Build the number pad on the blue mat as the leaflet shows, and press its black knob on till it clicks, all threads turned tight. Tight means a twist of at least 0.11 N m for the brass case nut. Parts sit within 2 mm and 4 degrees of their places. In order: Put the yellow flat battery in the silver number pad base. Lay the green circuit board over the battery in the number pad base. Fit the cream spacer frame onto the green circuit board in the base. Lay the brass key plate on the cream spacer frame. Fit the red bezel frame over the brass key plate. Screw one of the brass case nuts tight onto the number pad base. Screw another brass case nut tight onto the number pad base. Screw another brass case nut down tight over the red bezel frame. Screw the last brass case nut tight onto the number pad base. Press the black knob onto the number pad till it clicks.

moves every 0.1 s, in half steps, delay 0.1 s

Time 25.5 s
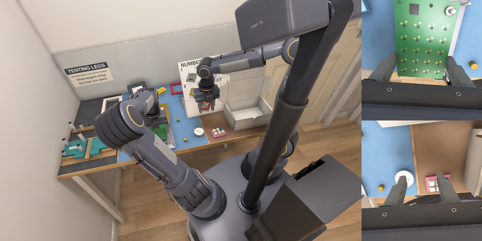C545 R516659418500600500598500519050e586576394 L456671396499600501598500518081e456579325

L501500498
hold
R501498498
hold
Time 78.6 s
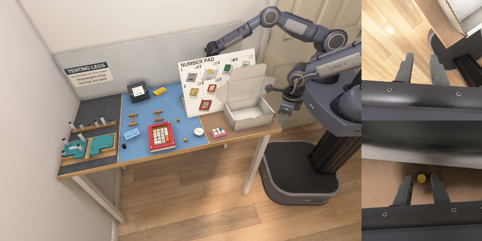C545 R527681529488594532594500535030e604590511 L595658393500600500554500584027e642548356

R504514499
hold
hold
R502498500500498500477
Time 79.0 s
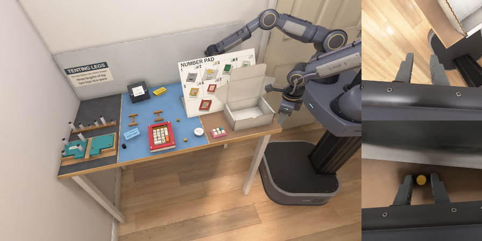C545 R527684529488594532594500535030e604592511 L595658393500600500554500584027e642548356

hold
hold
hold
hold
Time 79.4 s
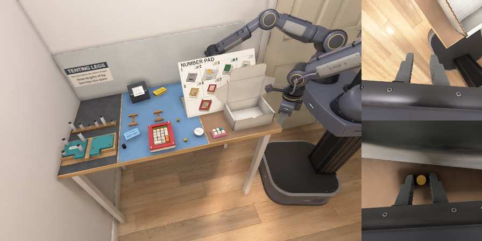C545 R527684529488594532593500536019e604592511 L595658393500600500554500584027e642548356

hold
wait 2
R502470500
R502442500
R504416501
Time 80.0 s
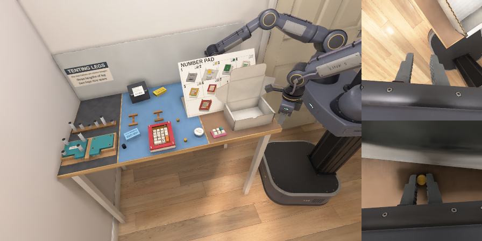C545 R527683529488594532593500536015e604591511 L595659393500600500554500584027e642548356

R513408502
R531406500
R551410500e550422515
R568412503e561418519
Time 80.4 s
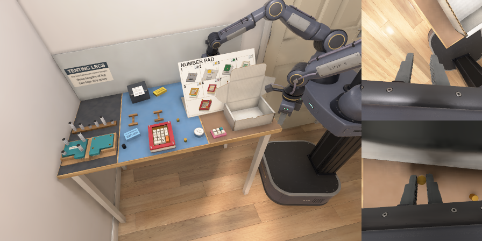C545 R530665529488594532593500536015e610579511 L595658393500600500554500584027e642548356

R576412504e569418517
R578414501e574424512
R578412501e577430510
R576414502e577438510
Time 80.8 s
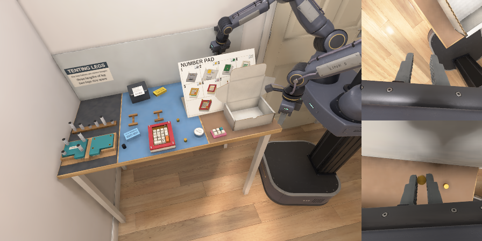C545 R544647530487594532593500536015e624561515 L595658393500600500554500584027e642548356

R578412503e581444509
R578412503
R578414503
R578412503
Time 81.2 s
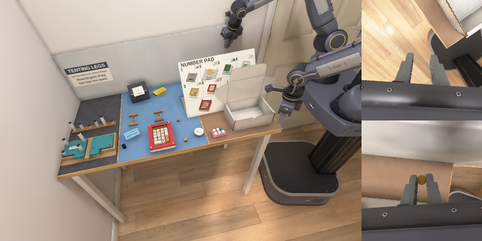C545 R560630530488594532593500536015e641549517 L595659393500600500554500584027e642549356

R576414504
R574416502
R569422501
R559434501
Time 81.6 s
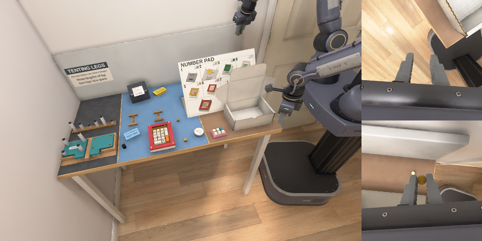C545 R575612531488594532593500536015e659542518 L595658393500600500554500584027e642549356

R543452502
R522474500
hold
R502498500
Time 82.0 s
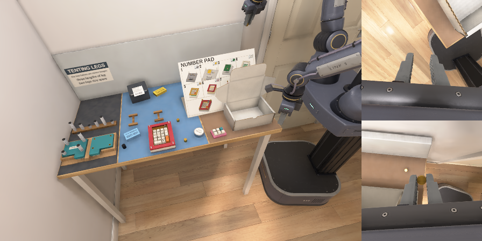C545 R584602531488594532593500536015e669540518 L595658393500600500554500584027e642549356

hold
hold
B500504499
B500512498
B500522496
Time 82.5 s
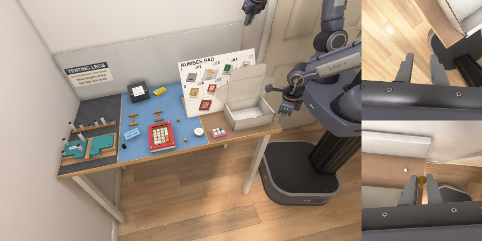C545 R584602531488594532593500536015e669540518 L595658393500600500554500584027e642549356

B500531495
B501539493
B501547492
B501554491
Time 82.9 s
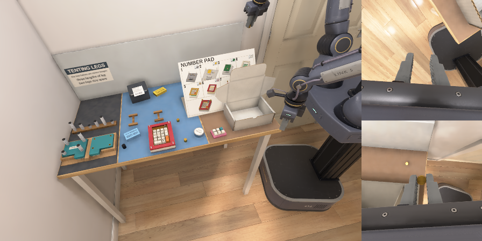C545 R585602521489594532594500534015e669540506 L594658383500600500555500583027e640549345

B500559490
B501564489
B501569488
B501572488
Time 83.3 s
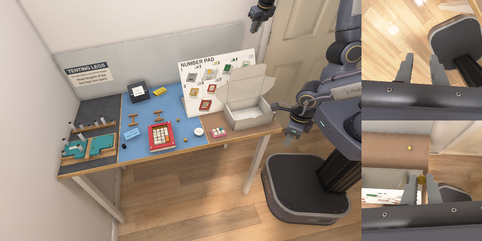C545 R585602500490594532595500532015e670540483 L591658362500600500558500582027e636549322

B501575487
B501575487
B501574487
B501572488
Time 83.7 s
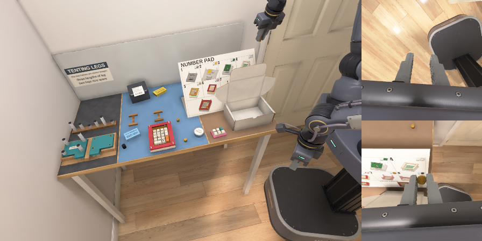C545 R585602474491594533596500528015e669540454 L586658335500600500561500580027e629549295

R503500503 B502570488
B501566488
B501562489
B501555491
